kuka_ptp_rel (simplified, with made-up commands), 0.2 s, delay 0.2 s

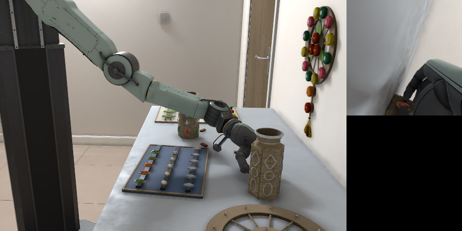R joints -49 41 32 -81 -45 18, 715 429 29, 73 -57 -37, 60 80 -4, 6, tips 22 38 129, 24 75 131, 8 52 89, -13 48 79. Torso joints 644. Camera 1261 -188 431, -82 50 -29, 52 85 1

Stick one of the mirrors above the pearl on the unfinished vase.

PTP_REL {A1 -0.64, A2 -3.83, A3 9.58, A4 7.33, A5 -4.37, A6 -1.64}
GRIP(6.3)
